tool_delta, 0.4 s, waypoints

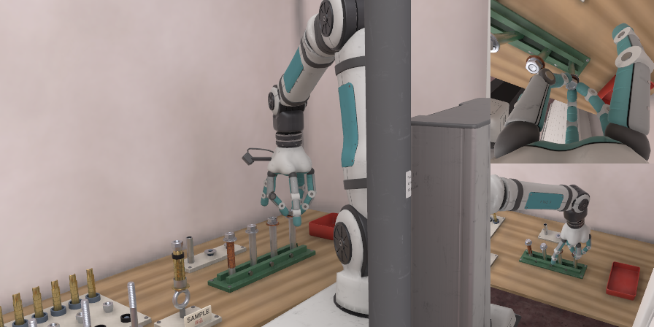R 85 402 1388, 0 100 1, 93 0 36, 15, tips 0 -15 146, 89 -29 145, 8 12 145, -10 14 146, -89 -29 145. Camera 1337, -1 20 98, 100 5 0

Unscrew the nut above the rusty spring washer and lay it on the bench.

R499500499500499401485t500512493i500500500m497494497r507490493l500500500
